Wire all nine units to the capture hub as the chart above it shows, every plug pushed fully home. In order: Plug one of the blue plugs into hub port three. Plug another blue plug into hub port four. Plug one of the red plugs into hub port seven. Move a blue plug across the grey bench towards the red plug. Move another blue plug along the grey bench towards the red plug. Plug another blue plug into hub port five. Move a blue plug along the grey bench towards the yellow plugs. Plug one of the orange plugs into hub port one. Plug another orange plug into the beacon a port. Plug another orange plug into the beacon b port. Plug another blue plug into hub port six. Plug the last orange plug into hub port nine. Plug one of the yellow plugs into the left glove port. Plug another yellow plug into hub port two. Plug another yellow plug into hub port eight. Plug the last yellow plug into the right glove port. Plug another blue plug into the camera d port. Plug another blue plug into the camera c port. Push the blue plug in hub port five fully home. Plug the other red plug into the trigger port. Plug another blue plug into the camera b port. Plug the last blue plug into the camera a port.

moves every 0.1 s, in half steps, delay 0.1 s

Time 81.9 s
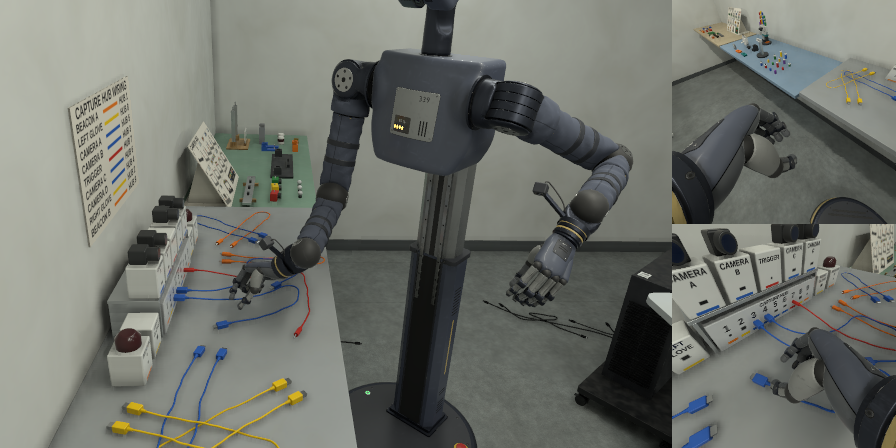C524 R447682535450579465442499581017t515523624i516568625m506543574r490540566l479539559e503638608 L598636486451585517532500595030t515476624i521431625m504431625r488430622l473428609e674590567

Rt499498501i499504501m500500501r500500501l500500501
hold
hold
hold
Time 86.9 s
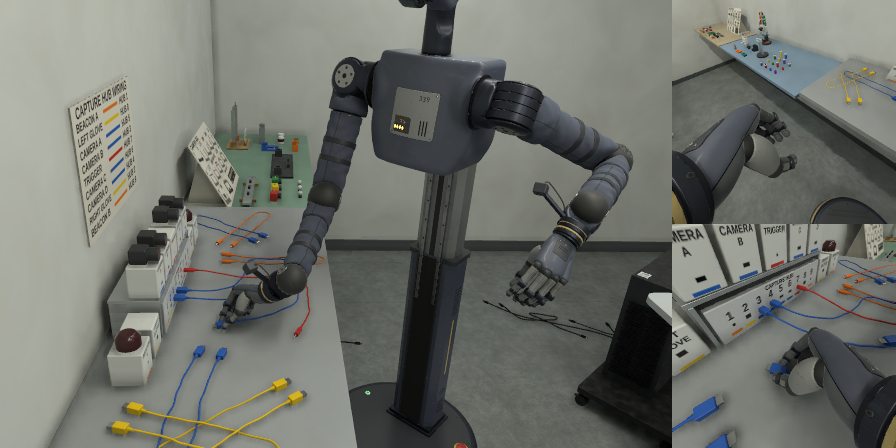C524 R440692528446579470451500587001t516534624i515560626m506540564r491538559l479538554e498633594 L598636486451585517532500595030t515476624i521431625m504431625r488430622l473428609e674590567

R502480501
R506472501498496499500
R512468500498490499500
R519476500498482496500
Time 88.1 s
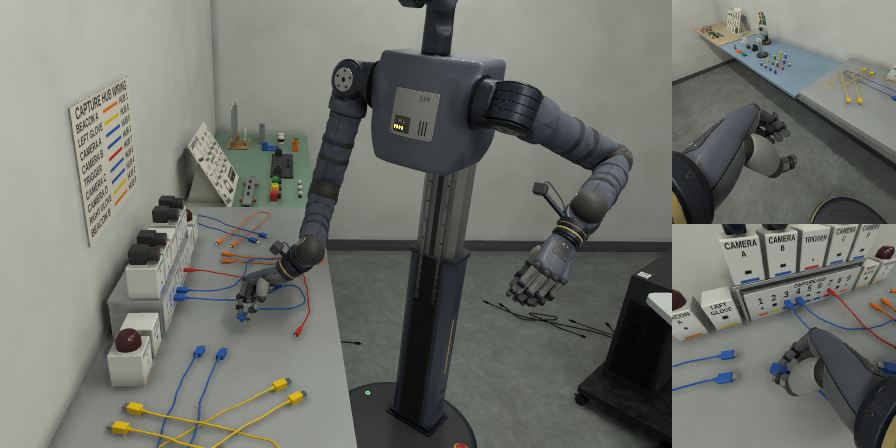C524 R454684524471581449417505555001t516534624i515560626m506540564r491538559l479538554e496637615 L598636486451585517532500595030t515476624i521431625m504431625r488430622l473428609e674590567

R538496483499466502500
R539496481500464504500
R539496481499466506500
R536500482497468505500
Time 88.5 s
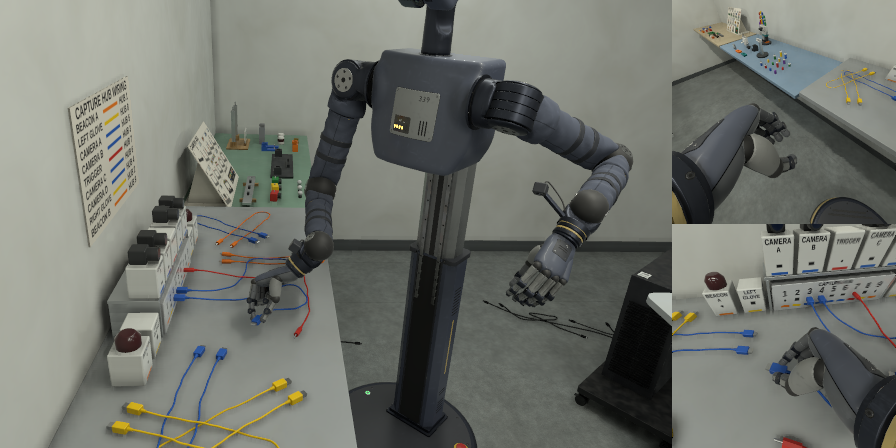C524 R463683520484580443405503531001t516534624i515560626m506540564r491538559l479538554e494636620 L598636486451585517532500595030t515476624i521431625m504431625r488430622l473428609e674590567

R531506483497472505500
R525516485498484503500
R522526487
R512518491500498500500
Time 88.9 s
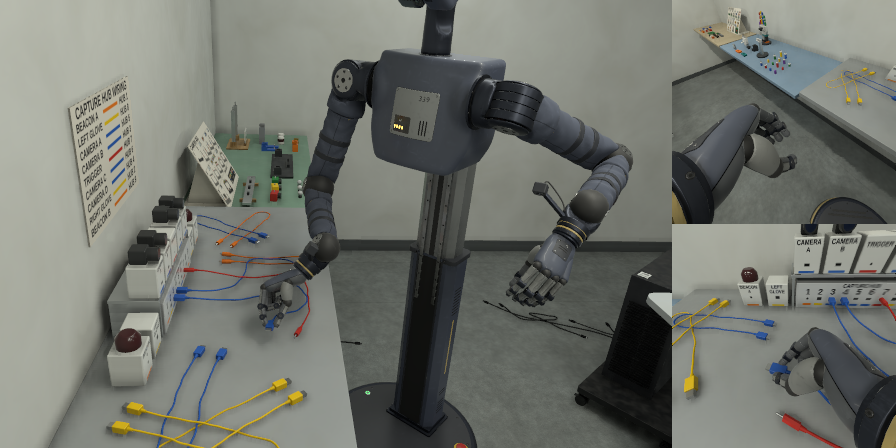C524 R471684517493579439401500512001t516534624i515560626m506540564r491538559l479538554e493636622 L598636486451586517532500595030t515476624i521431625m504431625r488430622l473428609e674590567

R504506498
hold
hold
hold
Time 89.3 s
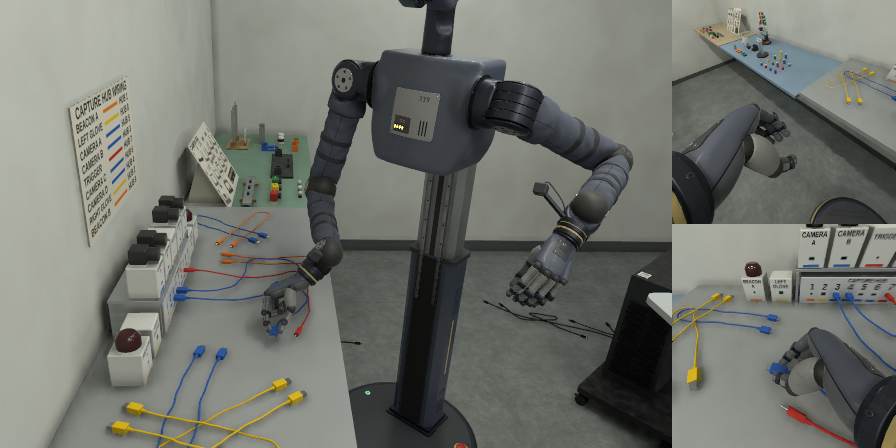C524 R473687515493579439401500511001t516534624i515560626m506540564r491538559l479538554e494636621 L598636486451585517532500595030t515476624i521431625m504431625r488430622l473428609e674590567

hold
R500508500
R500518500e496500495
R500522500
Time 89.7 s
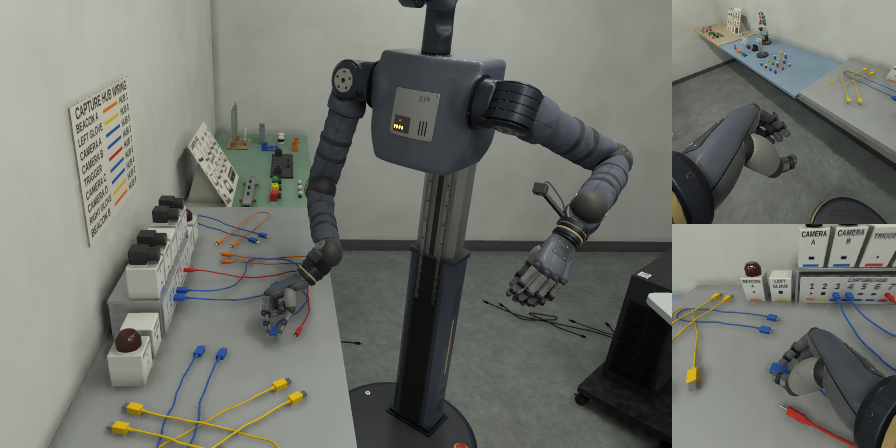C524 R472687516493579439401500511001t516534624i515560626m506540564r491538559l479538554e494636621 L598636486451585517532500595030t515476624i521431625m504431625r488430622l473428609e674590567

R498520499
R500516500498502499500
R500510500
R500504500500500500500
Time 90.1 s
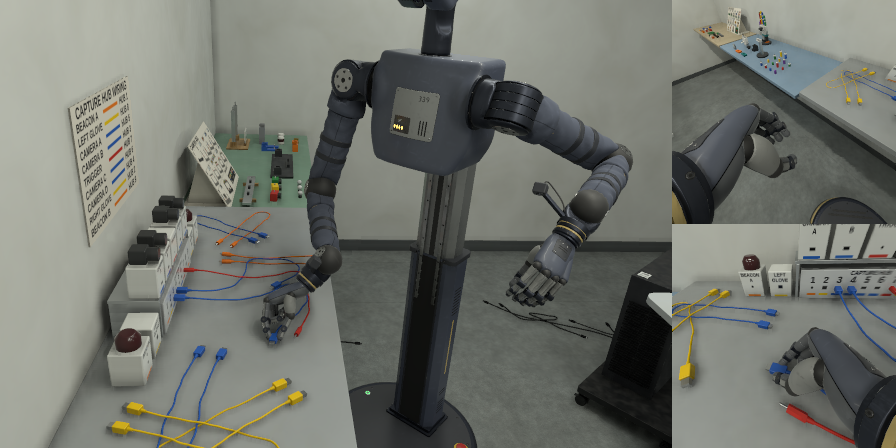C524 R472692515493579439401500512001t516534624i515560626m506540564r491538559l479538554e494636620 L598636486451586517532500595030t515476624i521431625m504431625r488430622l473428609e674590567

hold
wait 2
Rt502523491i504477491
Rt500501500i500499500
Rt500499500i500502500
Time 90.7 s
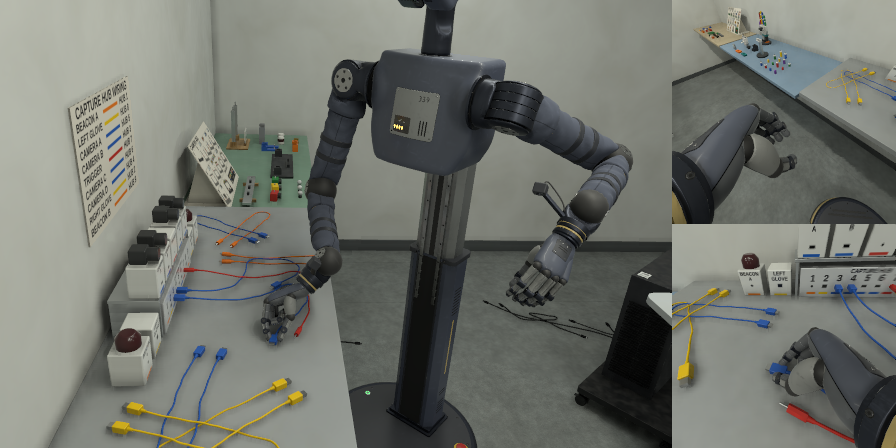C524 R472692515493579439401500512001t516534625i515561626m506540564r491538559l479538554e494637620 L598636486451586517532500595030t515476624i521431625m504431625r488430622l473428609e674590567

Rt500497500i500502500
Rt500497499i500503499
Rt500492499i500506499m500500502r500500502l500500501
Rt499492500i499507500m500502505l500500502
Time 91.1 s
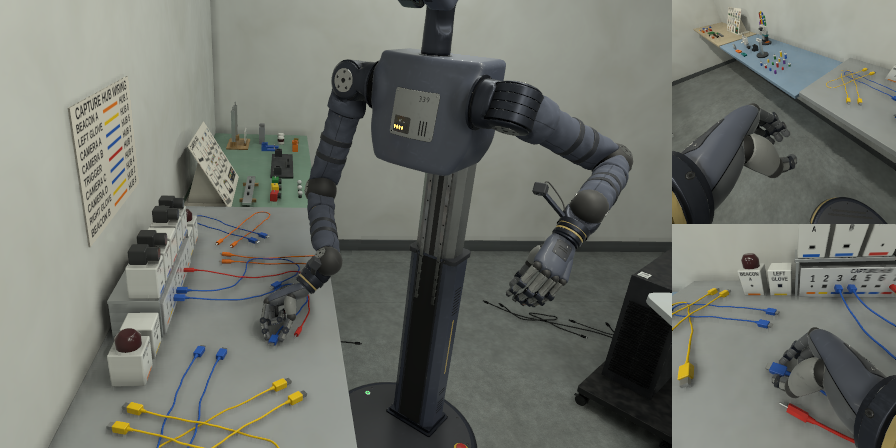C524 R472692515493579439401500512007t516530624i515564626m506540564r491538559l479538554e494637620 L598636486451586517532500595030t515476624i521431625m504431625r488430622l473428609e674590567

Rt499495500i500504500m501501506r500501505
Rm500502507r500501503l500500502
Rm500502505l500500502
Rr500500502
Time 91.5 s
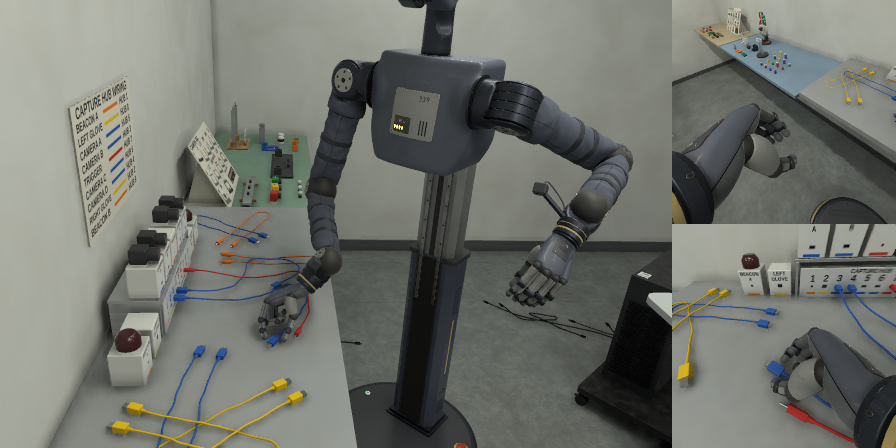C524 R472692515493579439401500512016t515524624i515569625m506542571r491539563l479538557e494637620 L598636486451586517532500595030t515476624i521431625m504431625r488430622l473428609e674590567

Rm500501502r500500502l500500502
R500498500m500501502
R500492500r499501501
R501484503l500501501
R500472504
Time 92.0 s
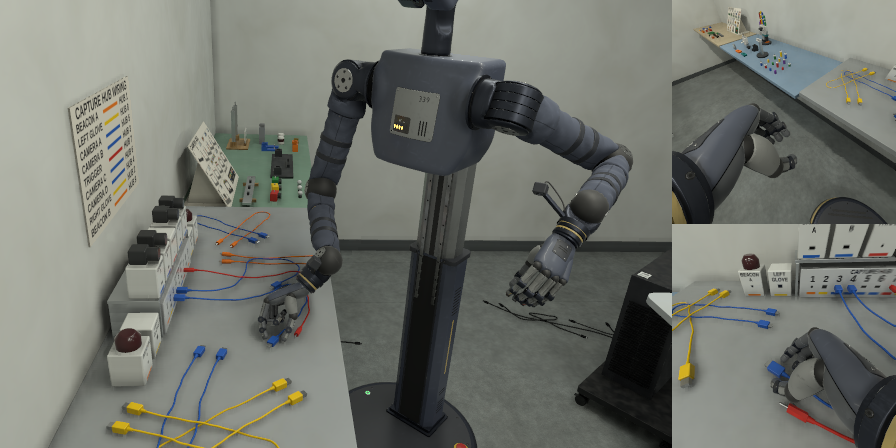C524 R472691515493579439401500512017t515524624i515570625m506543574r490539565l479538559e494637620 L598636486451586517532500595030t515476624i521431625m504431625r488430622l473428609e674590567

R500462512r500501501
R502454520e488496523
R503464518e489496522
R504484509
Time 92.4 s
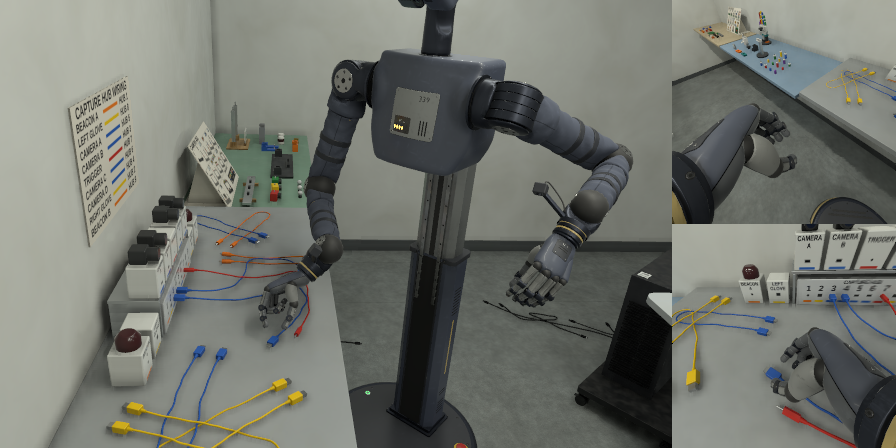C524 R472683518493579439401500512017t515524624i515570625m506543574r490540566l478539560e493636624 L598636486451585517532500595030t515476624i521431625m504431625r488430622l473428609e674590567

hold
R498500499
hold
hold
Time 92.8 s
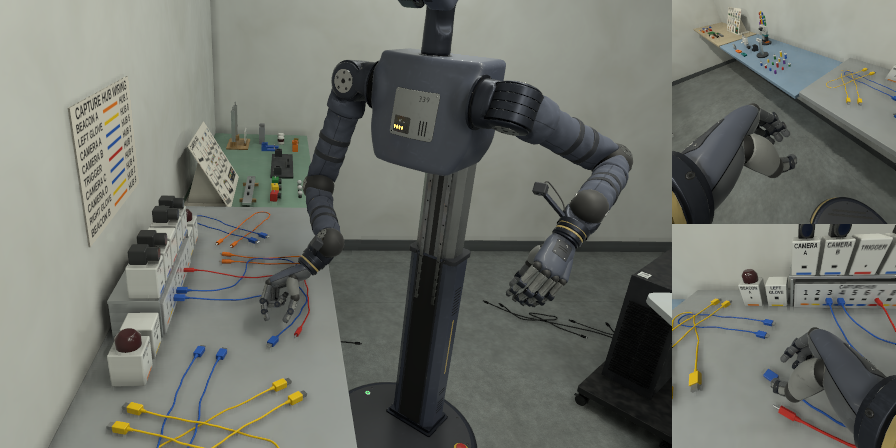C524 R473681519493579439401500512017t515524624i515570625m506543574r490540566l478539560e492636625 L598636486451585517532500595030t515476624i521431625m504431625r488430622l473428609e674590567

R485494521506502501500
R467490543511506502500
R459494561514510504500e481490533
R455502576520514505500e481488535
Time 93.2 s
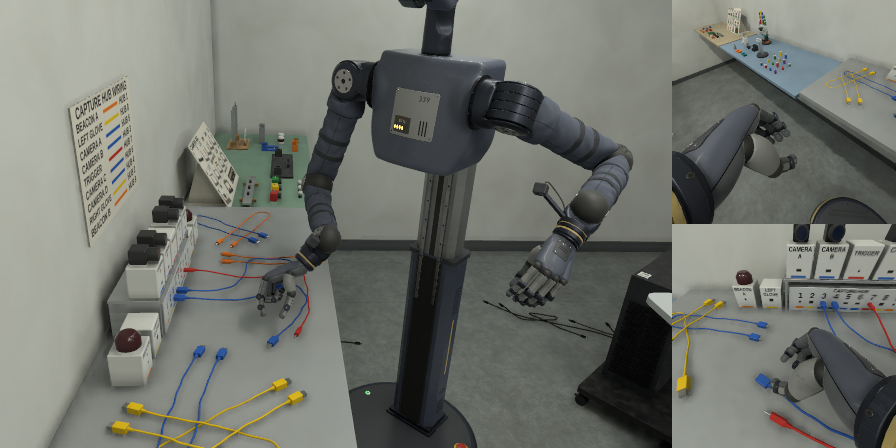C524 R469680524491581442401499514017t515524624i515570625m506543574r490540566l478539560e491635628 L598636486451585517532500595030t515476624i521431625m504431625r488430622l473428609e674590567

R454506584521516503500e487488541
R457508591520518502500e490486548
R468508597515518502500e492484556
R476506602511520502500e498480562
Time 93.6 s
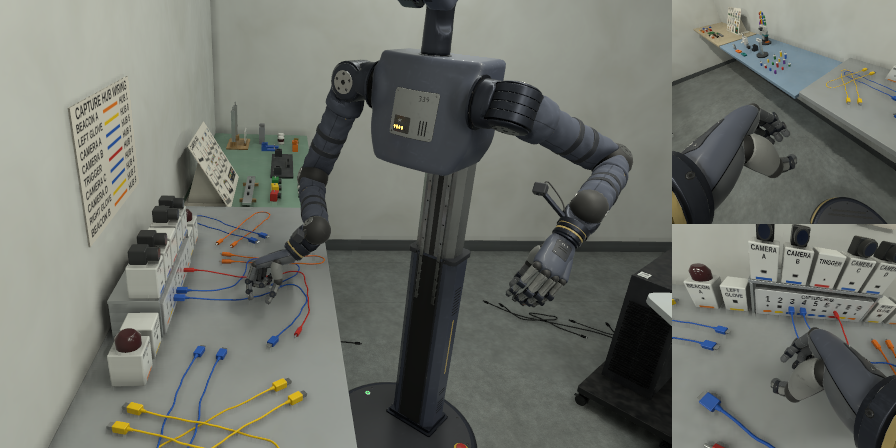C524 R459681543483588457403494525017t515524624i515570625m506543574r490540566l478539560e487632638 L598636486451586517532500595030t515476624i521431625m504431625r488430622l473428609e674590567

R489504605504520500500e506476569
R502502606500520500500e510472576
R519500605492520502500e520468580
R537498599482520503500e530464583
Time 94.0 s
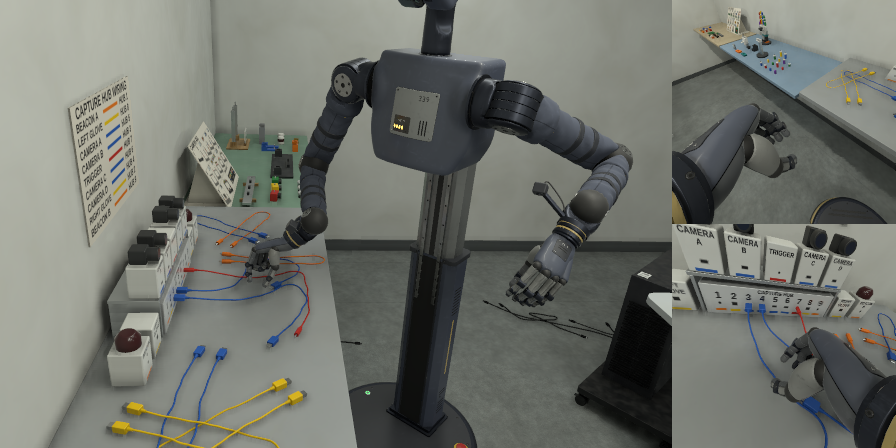C524 R456682566477590463408492539017t515524624i515570625m506543574r490540566l478539560e488627653 L598636486451586517532500595030t515476624i521431625m504431625r488430622l473428609e674590567

R552496585476518505500e539464575
R561496566475516503500e543470561
R555504540479512504500e540484535
R545514518486508503500
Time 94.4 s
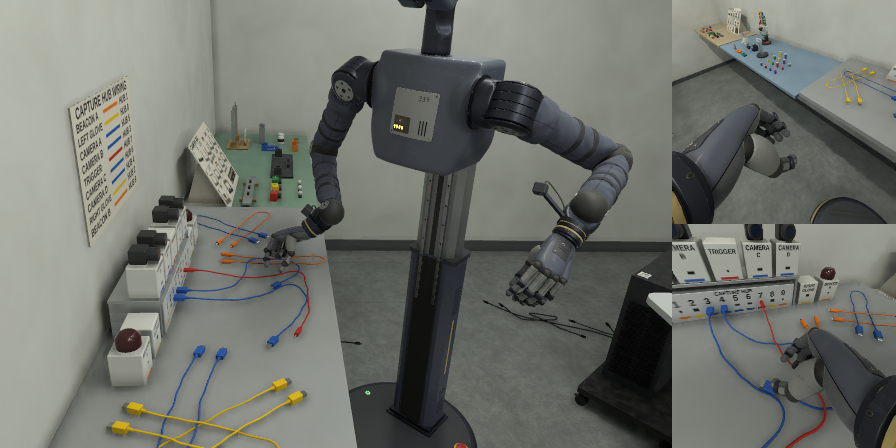C524 R466681585469582453415498552017t515524624i515570625m506543574r490540566l478539560e495619670 L598636486451585517532500595030t515476624i521431625m504431625r488430622l473428609e674590567

R525512505
hold
hold
hold
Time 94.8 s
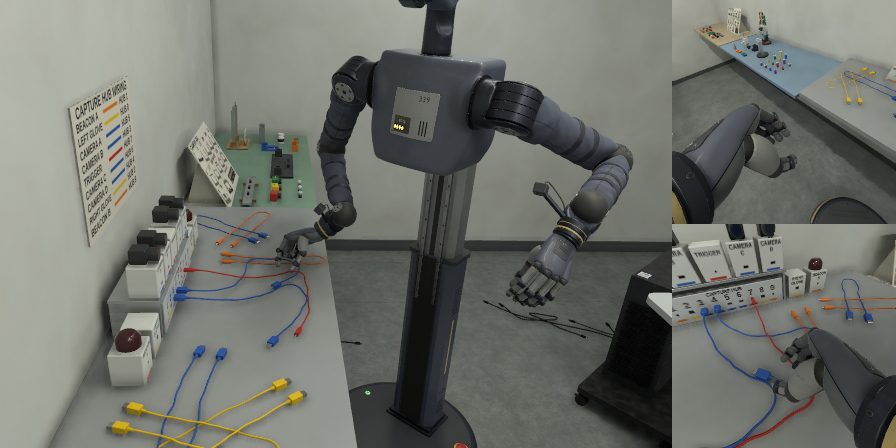C524 R472683587466579449417500555017t515524624i515570625m506543574r490540566l478539560e500619672 L598636486451585517532500595030t515476624i521431625m504431625r488430622l473428609e674590567

hold
hold
R491506483
R479512469500502500500
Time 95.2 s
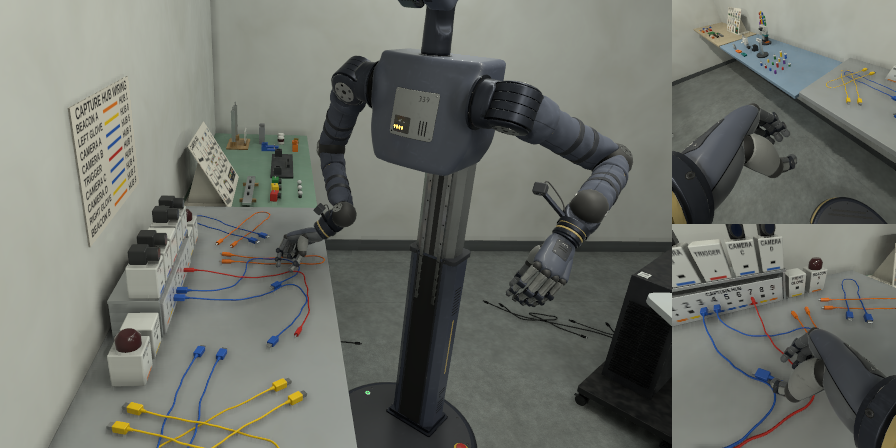C524 R472683587466579449416500555017t515524624i515570625m506543574r490540566l478539560e500619672 L598636486451586517532500595030t515476624i521431625m504431625r488430622l473428609e674590567

R477520465500504500500
R481524470500504500500
R488526481
R493526491
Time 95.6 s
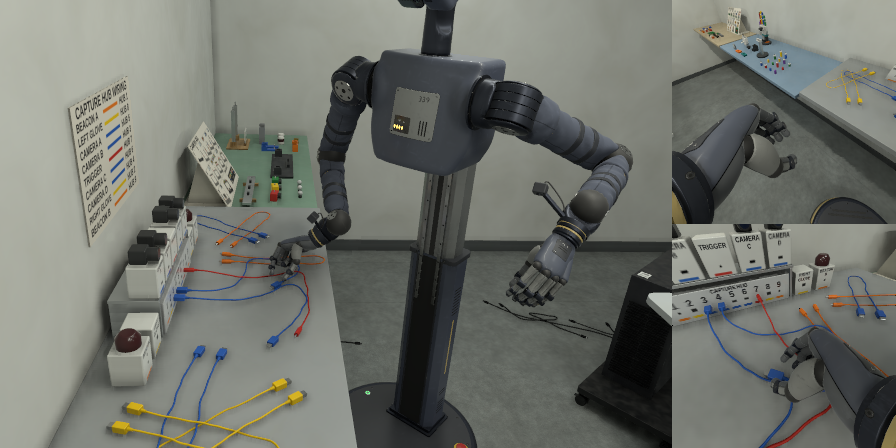C524 R467687580465579450418500557017t515524624i515570625m506543574r490540566l478539560e501624665 L598636486451586517532500595030t515476624i521431625m504431625r488430622l473428609e674590567

R498520496
R500514500e497502493
R500510500e496502495
R500508500e498502496
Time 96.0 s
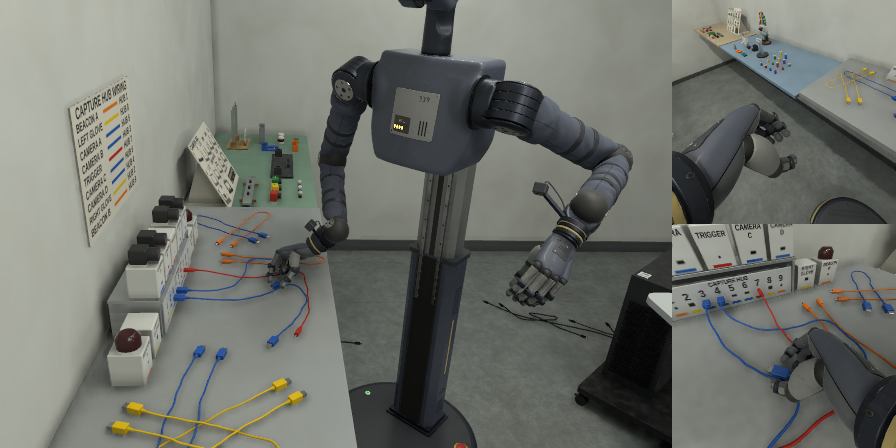C524 R467692579465579450418500557017t515524624i515570625m506543574r490540566l478539560e501625663 L598636486451586517532500595030t515476624i521431625m504431625r488430622l473428609e674590567

R500504500
Rt499500500i500498500
Rt499506499i500493499m500500499r500500499l500500499
Rt500511498i501488497m500500497r500500497l501500497
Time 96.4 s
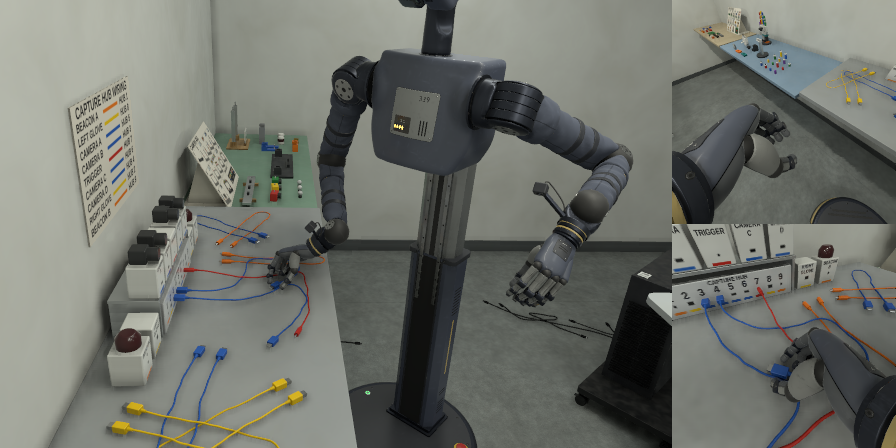C524 R467692579465579449418500557017t516525624i516569626m506543574r490540566l478539560e501626662 L598636486451585517532500595030t515476624i521431625m504431625r488430622l473428609e674590567

Rt501517496i502483495
Rt502527490i504474489m500500497r500500497
R500500500500502500500t503531486i505472486m500500497r500500497l500500498
Rt501524491i502478491m500500497l501500498
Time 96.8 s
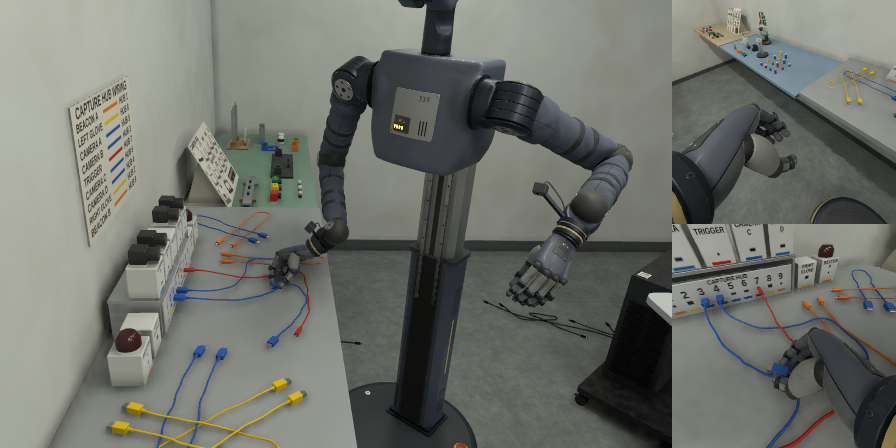C524 R467693579465579450418500557004t517532623i517560624m506543571r490540563l479539557e501626662 L598636486451585517532500595030t515476624i521431625m504431625r488430622l473428609e674590567

R500500500500500500500t501516495i500486495m500500497r500500497l501501498
Rt501515495i500486495m500500497r500500497l501501498
Rt501516495i499484494m500500497l500500498
Rm500500497r500501497l500500498
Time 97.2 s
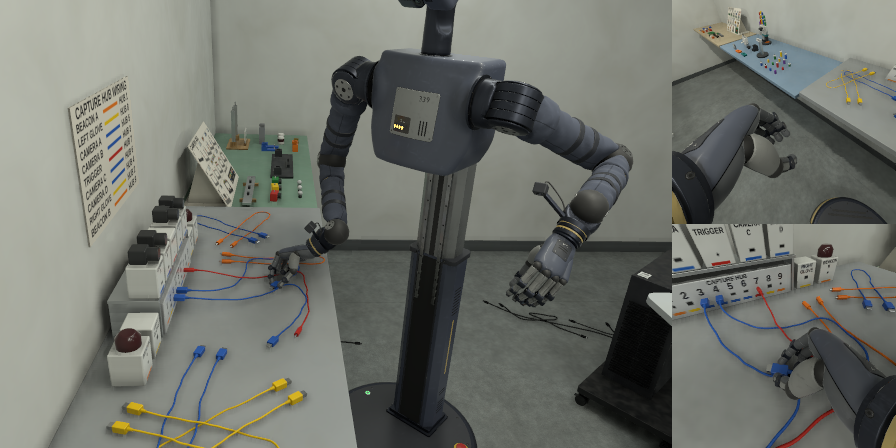C524 R467693579464579450418500558004t516533623i518561624m506544567r490540560l479540554e501626662 L598636486451585517532500595030t515476624i521431625m504431625r488430622l473428609e674590567

hold
Rt501519493i503481493m500501498l500501498
Rt502523491i504477491r500501499
Rt501517494i503483494m500501498r500501499
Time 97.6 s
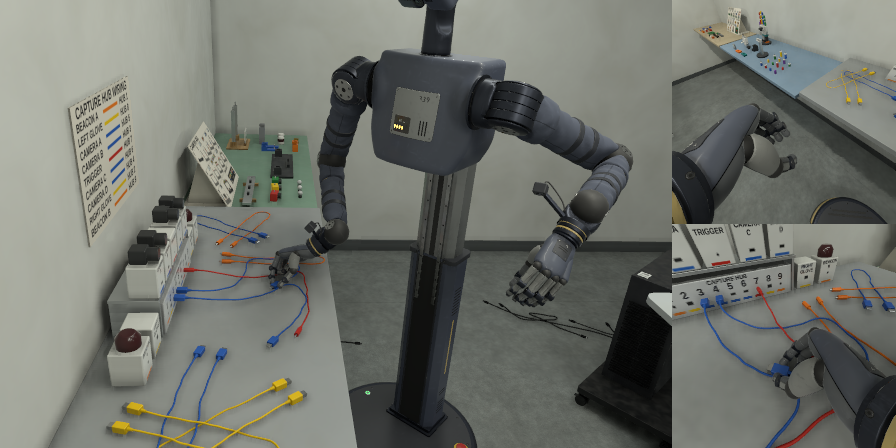C524 R467693579465579450418500558004t516533623i516561624m506544564r490541557l479540552e501626662 L598636486451585517532500595030t515476624i521431625m504431625r488430622l473428609e674590567

Rt502521493i504479492m500501499l500501499
Rt501517495i502483494r499501499
Rt501522492i502479491
Rt502526489i502474488r499501499
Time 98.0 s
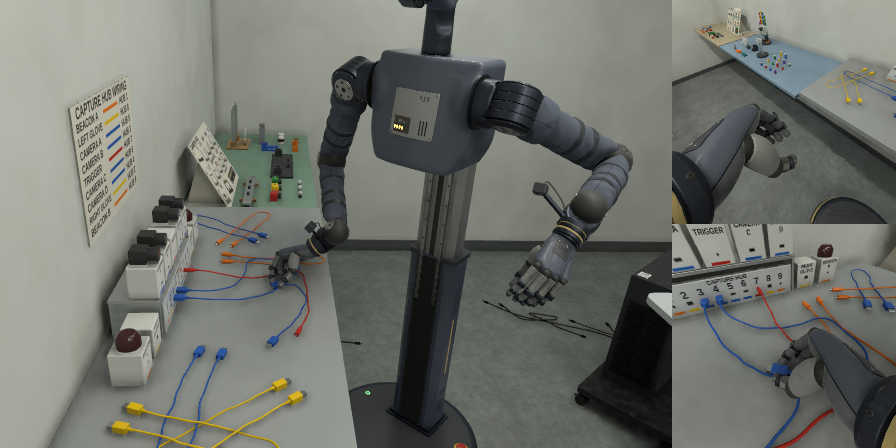C524 R467693579465579450418500558004t516534624i519561625m506545562r490542556l478542551e501626662 L598636486451585517532500595030t515476624i521431625m504431625r488430622l473428609e674590567

Rt503530487i505470486
Rt504533484i507467483
Rt505537481i508464480
Rt505539479i508462478
hold
Rm499495501r500496502l502497503
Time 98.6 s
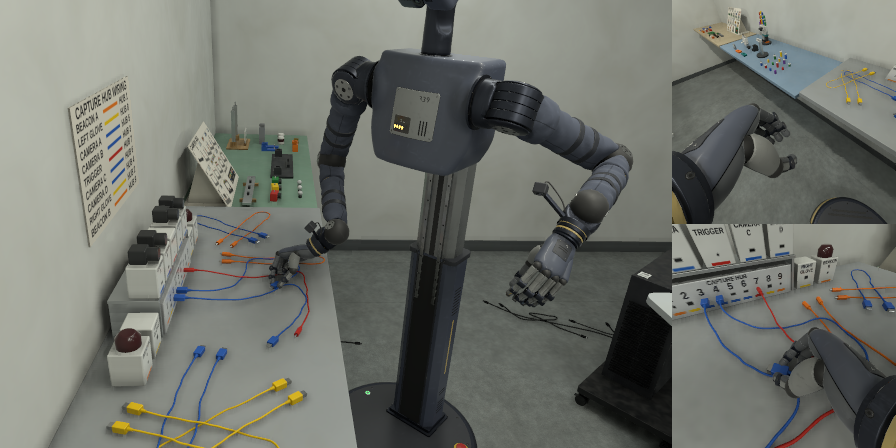C524 R467693579465579450418500557004t516534624i516560625m506545562r490543556l478542551e501626662 L598636486451585517532500595030t515476624i521431625m504431625r488430622l473428609e674590567

hold
Rm499496501r500496502
Rl501499502
hold
hold
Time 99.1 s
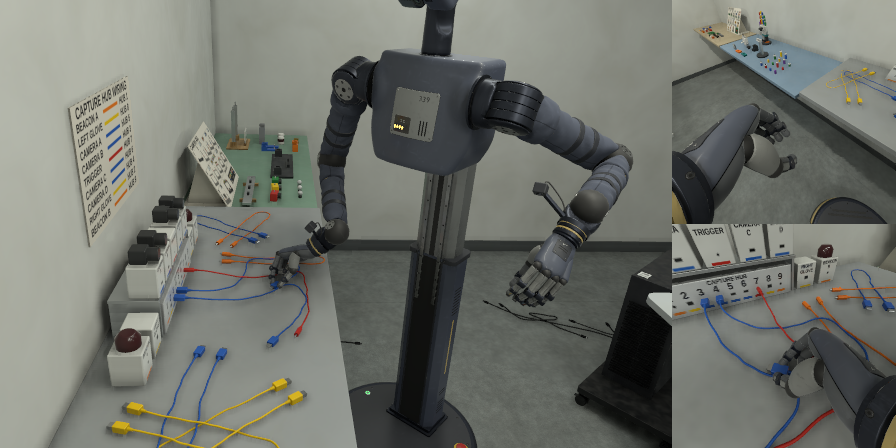C524 R467693579464579450418500557001t516534623i516560625m505540563r490538559l479538554e501626662 L598636486451585517532500595030t515476624i521431625m504431625r488430622l473428609e674590567

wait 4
R499498502
R499494502
R498486499
R497478498
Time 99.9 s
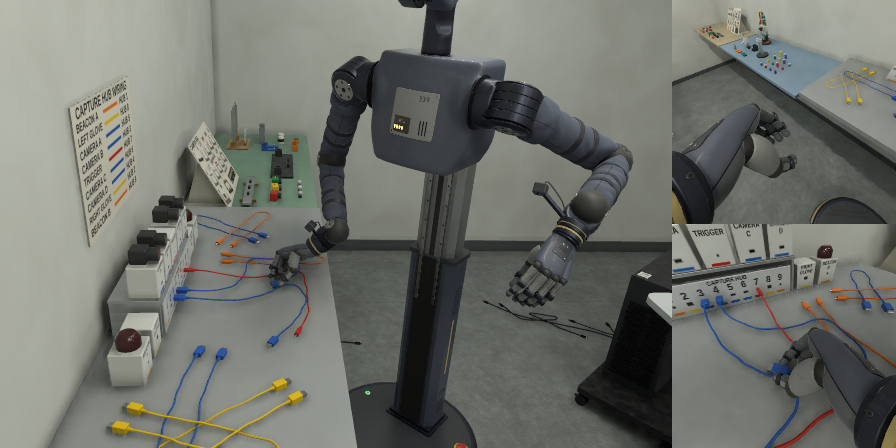C524 R467692579465579450418500557001t516535623i516560625m505540563r490538559l479538554e501626662 L598636486451586517532500595030t515476624i521431625m504431625r488430622l473428609e674590567

R491468495498498499500
R482458487495494497500
R473460467491484495500e459486506
R470470445491476495500e450490494
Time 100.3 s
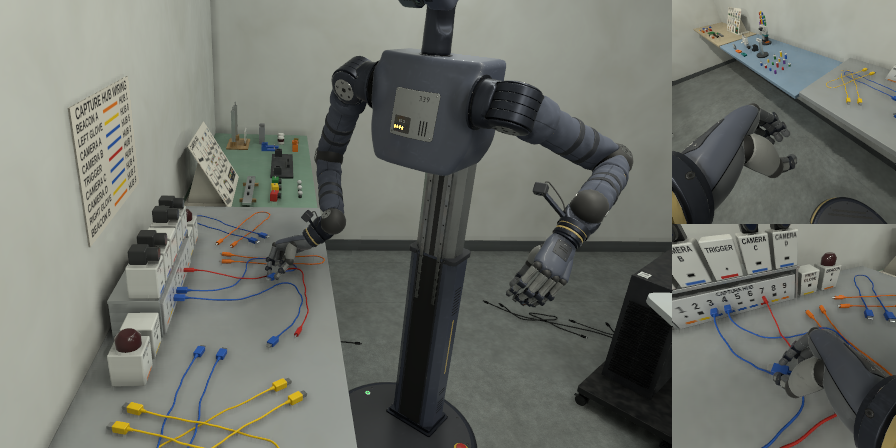C524 R464684577468578447416503554001t516535623i516560625m505540563r490538559l479538554e499624664 L598636486451585517532500595030t515476624i521431625m504431625r488430622l473428609e674590567

R490480424497474498500e466508471
R517490413502476501500e488526451
R537502419506480506500
R542512434508486507500
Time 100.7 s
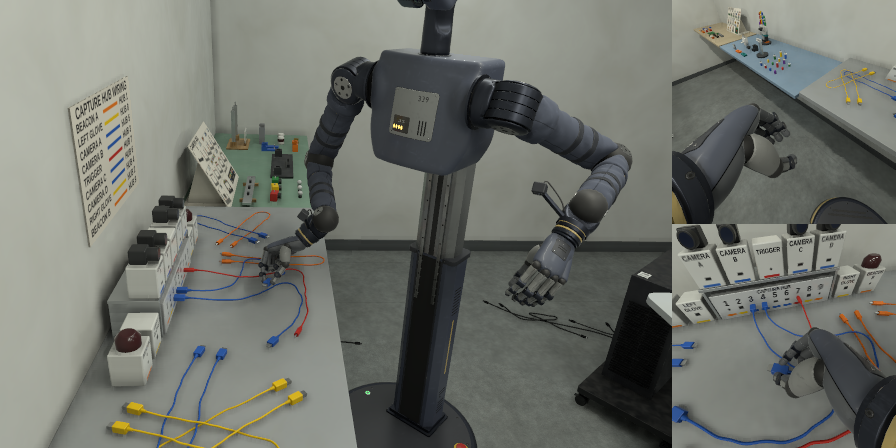C524 R464681560479578440408504538001t516535623i516560625m505540563r490538559l479538554e492625658 L597636486451586517532500595030t515476624i521431625m504431625r488430622l473428609e674590567

R535526458
R521532477502498501500
R508520491
R503506499
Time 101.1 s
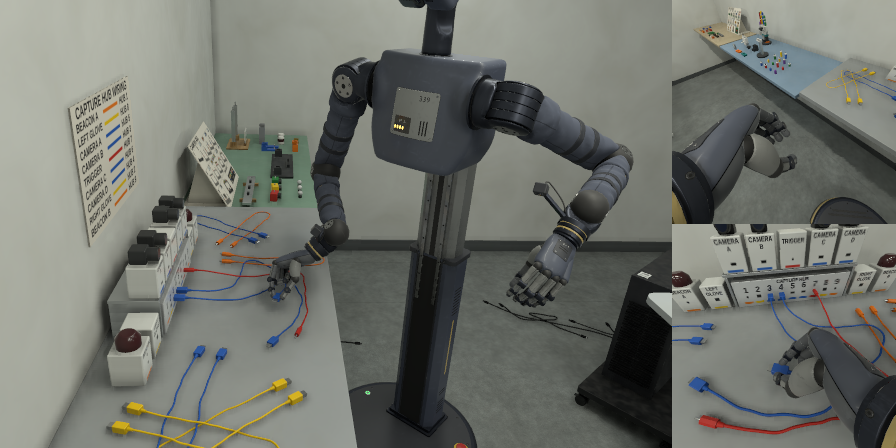C524 R471686551480579442406500534001t516535623i516561625m505540563r490538559l479538554e497631649 L598636486451585517532500595030t515476624i521431625m504431625r488430622l473428609e674590567

hold
hold
R500500500
hold
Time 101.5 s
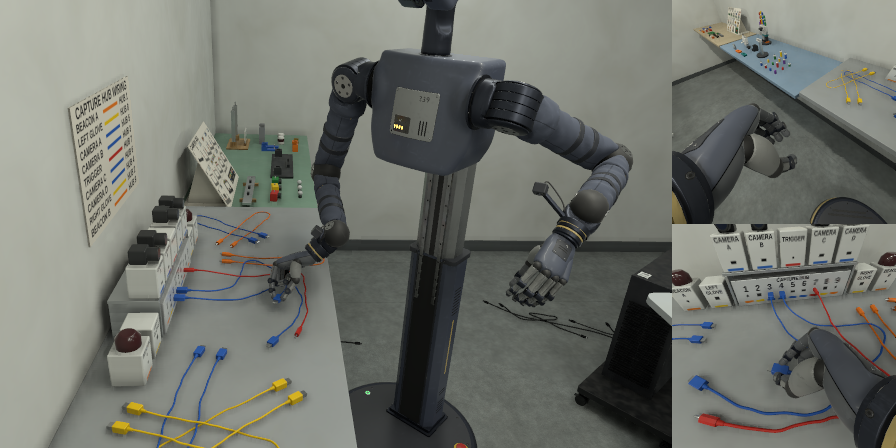C524 R471686551480579442406500534001t516535623i516561625m505540563r490538559l479538554e497632648 L598636486451585517532500595030t515476624i521431625m504431625r488430622l473428609e674590567

R500502500
R500510500
R500520500
R501522498e497502493
R501522498
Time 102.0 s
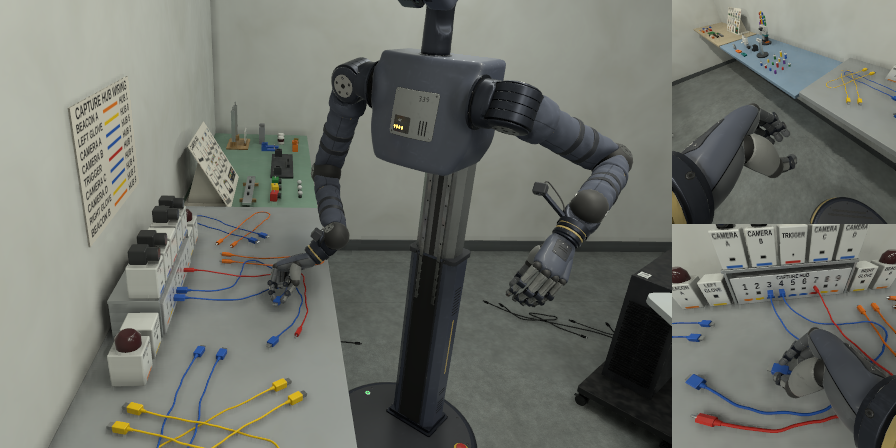C524 R471689551480579442406500534001t516535623i516560625m505540563r490538559l479538554e497632648 L598636486451586517532500595030t515476624i521431625m504431625r488430622l473428609e674590567

R500516500
R500510500
hold
hold
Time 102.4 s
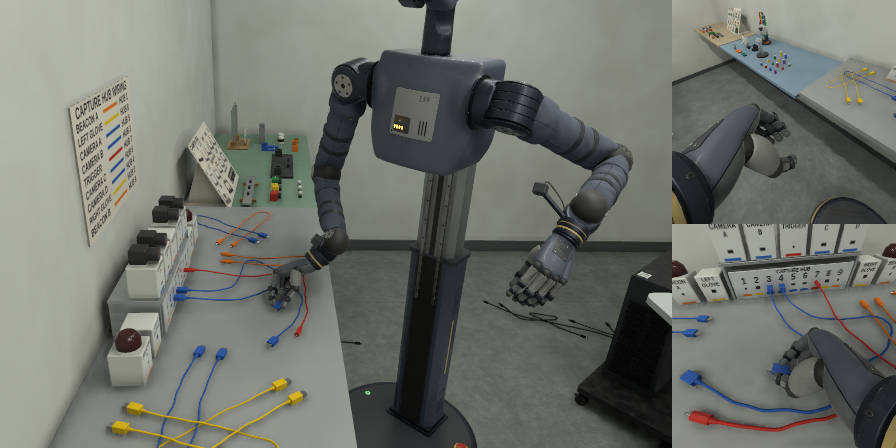C524 R471692551480579442406500534001t516535623i516560625m505540563r490538559l479538554e497632647 L598636486451586517532500595030t515476624i521431625m504431625r488430622l473428609e674590567

hold
R500500500499500502500t502521492i503479492l500500501
Rt501500500i500499500l500500501
Rt500499500i500501500l501500500
Rt500497500i500502500l501500500
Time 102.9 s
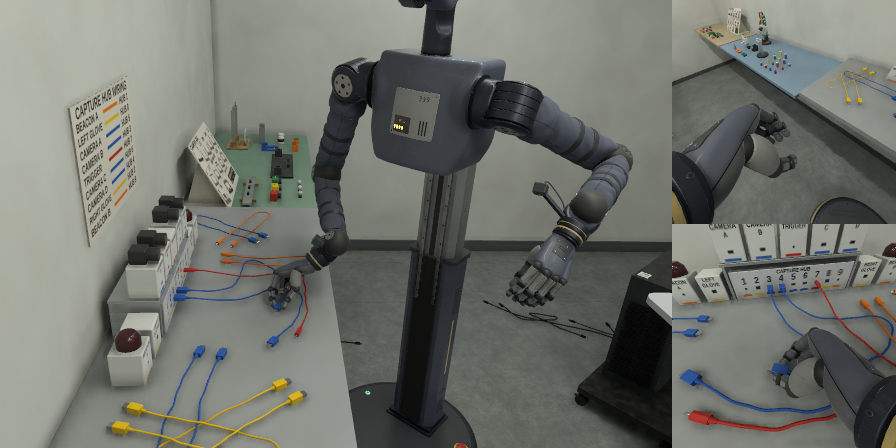C524 R471692551479579442406500534002t516534624i515561625m505540563r490538559l479538554e498632647 L598636486451586517532500595030t515476624i521431625m504431625r488430622l473428609e674590567

Rt500497500i500503500
Rt500493500i500506500m500500502r500500501l500500501
Ri500506500m501502505r500501503l500501503
Ri500503500m501501506r500500503l500500503
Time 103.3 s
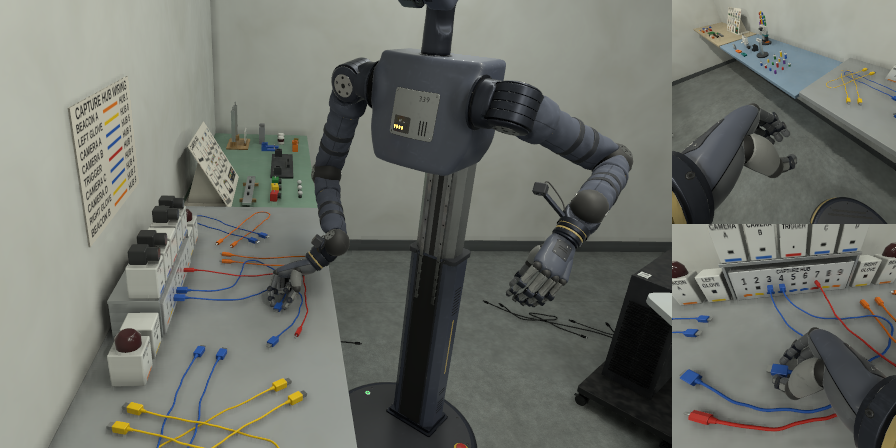C524 R471692551479579442406500534008t515530624i515565625m505540564r490538559l479538554e498632647 L598636486451586517532500595030t515476624i521431625m504431625r488430622l473428609e674590567

Rm501502507r500502505
Rm500500503l501500502
Rm500500502
Rt500500501m500501502r500501502
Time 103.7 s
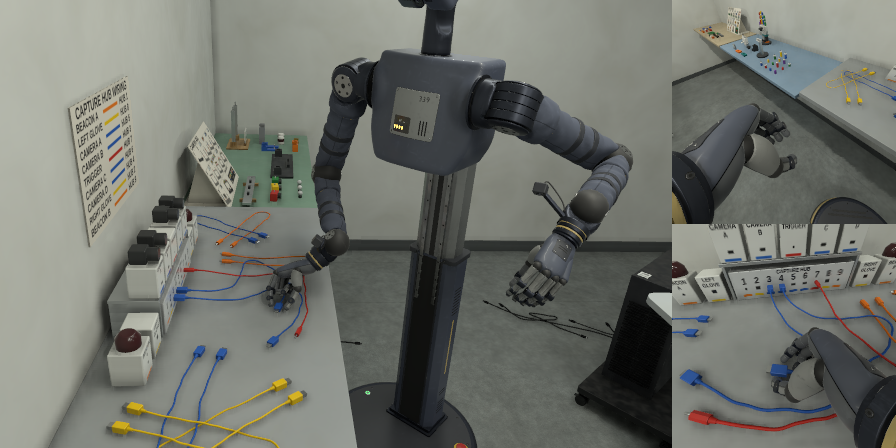C524 R471692551479579442406500534015t515525624i515569625m506542571r490539564l479538558e498632647 L598636486451586517532500595030t515476624i521431625m504431625r488430622l473428609e674590567

R499498502l500501501
R499492502
R499482502m500501501
R501472503m500501501
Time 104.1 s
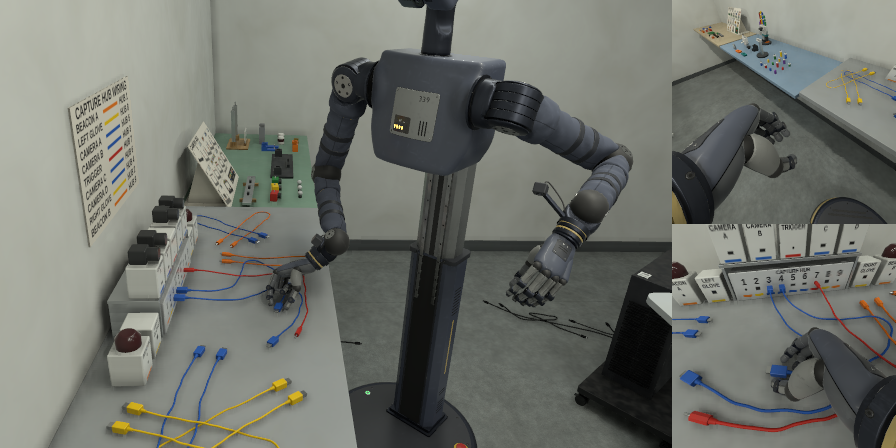C524 R471692551479579442406500534016t515525625i515569625m506542573r490540566l479539559e497632647 L598636486451586517532500595030t515476624i521431625m504431625r488430622l473428609e674590567

R506462510m500501501
R508454519e492488525
R506462517
R504482509
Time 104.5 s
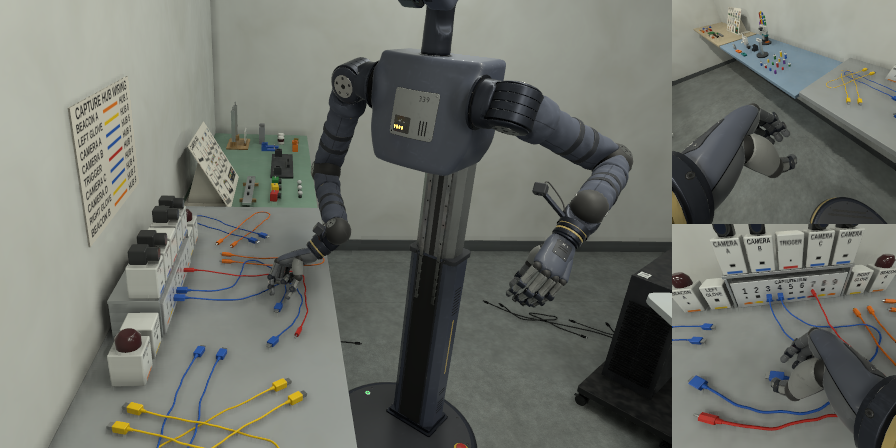C524 R472683554479579442406500534016t515525625i515569625m506543574r490540566l479539559e496631651 L598636486451585517532500595030t515476624i521431625m504431625r488430622l473428609e674590567

hold
hold
hold
hold
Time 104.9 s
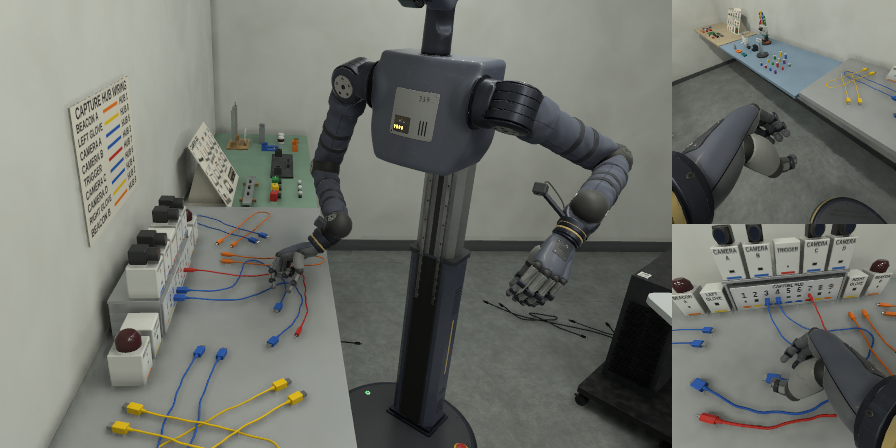C524 R472681555479579442406500534016t515525625i515569625m506543574r490540566l479539559e496630652 L598636486451586517532500595030t515476624i521431625m504431625r488430622l473428609e674590567

R485484491500490496500t500499500i500501500
R468468483501478491500
R457464486500468488500
R453462493501460487500e403440530
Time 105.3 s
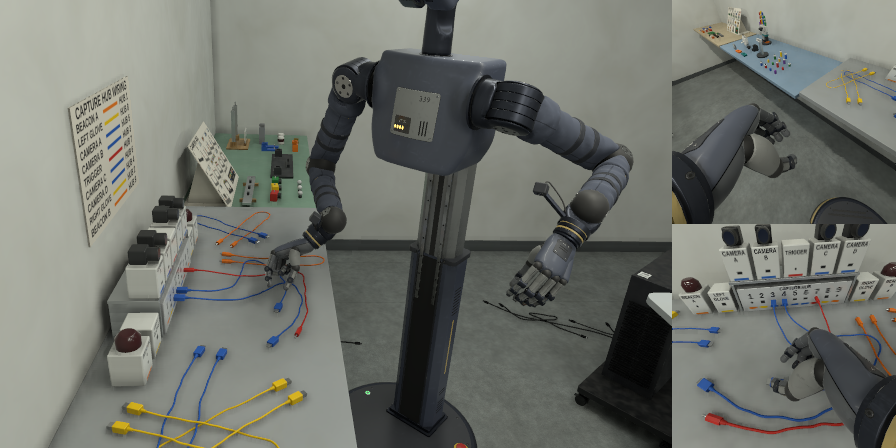C524 R470678553486579441403503526017t515525625i515569625m506543574r490540566l479539559e491628653 L598636486451585517532500595030t515476624i521431625m504431625r488430622l473428609e674590567

R451456508504454489500e390416539
R452448525505454491500e393394546
R457440549505454496500e401364557
R463434569505456499500e413334560
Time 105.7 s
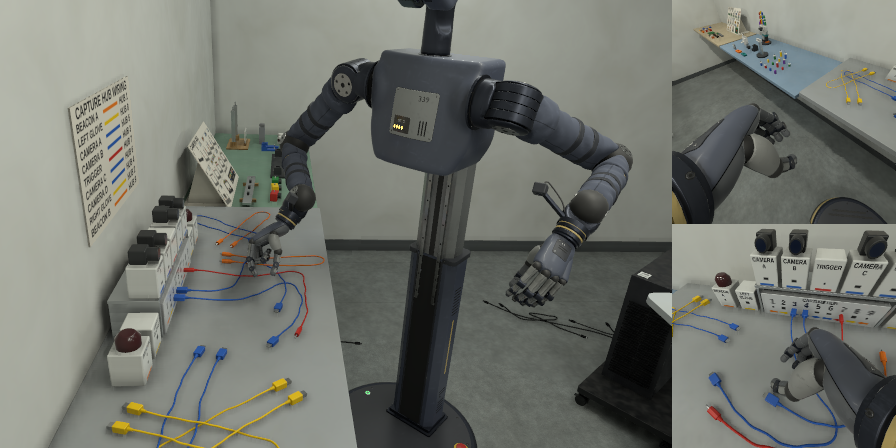C524 R460668554512581443401511494017t515524625i515570625m506544574r490540566l479539559e469610662 L597636486451586517532500595030t515476624i521431625m504431625r488430622l473428609e674590567

R476434583503464502500e433318551
R484438586501472505500
R493450575501478505500
R499462560501484505500
